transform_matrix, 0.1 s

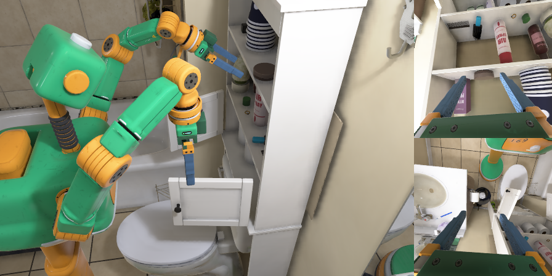R 329 -115 1279, 0 0 -100, 0 100 0, 80. L 505 214 1331, 81 -1 -59, 1 100 1, 80. Camera 300 -648 1819, 10 75 -66, 99 -15 -1
right matrix: -1.000 0.002 0.003 0.329 0.002 1.000 0.002 -0.115 -0.003 0.002 -1.000 1.279; gripper: 0.080
left matrix: -0.587 0.015 0.809 0.505 0.014 1.000 -0.009 0.214 -0.809 0.006 -0.587 1.331; gripper: 0.080

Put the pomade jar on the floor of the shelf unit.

right matrix: -1.000 0.002 0.004 0.329 0.002 1.000 0.003 -0.115 -0.004 0.003 -1.000 1.279
left matrix: -0.532 0.024 0.847 0.515 0.019 1.000 -0.016 0.216 -0.847 0.007 -0.532 1.335
